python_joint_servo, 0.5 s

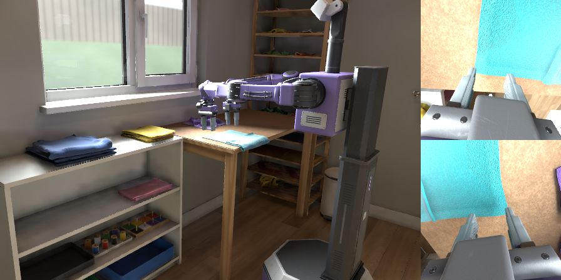R joints 94 9 69 44 -38 -101 -26, 635 -110 836, -10 0 -100, 99 -2 -10, 50. L joints 88 9 85 42 -50 -108 -25, 638 108 837, -9 0 -100, -100 3 9, 51. Torso joints 672. Base. Camera -465 1518 1243, 59 -77 -25, -79 -62 3
right.servo_j([1.644, 0.153, 1.202, 0.760, -0.658, -1.762, -0.451])
right.gripper.move(0.050)
left.servo_j([1.533, 0.159, 1.482, 0.731, -0.872, -1.888, -0.429])
left.gripper.move(0.051)
torso.move(0.672)
base.move(0.000, 0.000, 0.000)

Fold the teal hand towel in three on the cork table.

right.servo_j([1.633, 0.163, 1.227, 0.766, -0.706, -1.741, -0.456])
left.servo_j([1.531, 0.149, 1.480, 0.713, -0.896, -1.861, -0.452])
base.move(0.000, 0.000, 0.001)
